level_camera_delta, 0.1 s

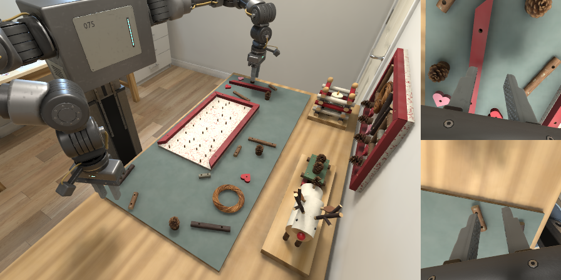R -273 526 356, 0 100 0, -99 0 11, 29. L 223 538 1061, 0 100 0, -51 0 -86, 36. Base. Camera 630, 0 68 74, 100 0 0

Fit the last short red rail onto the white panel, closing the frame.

R498501499500500500500 L499499499500500500500 B500500523
